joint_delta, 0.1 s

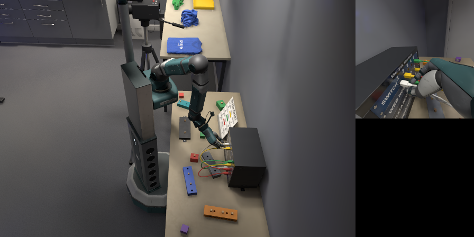R joints 72 49 137 -64 64, 240 -448 183, 68 -35 -65, -47 -88 -2, 4, tips 15 33 125, 16 61 126, 7 43 75. Torso joints 836. Base. Camera -476 -1165 1423, 34 60 -73, 88 -48 2

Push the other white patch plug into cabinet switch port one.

R498501497502501496t500506500i501493500m500500500 B500500500
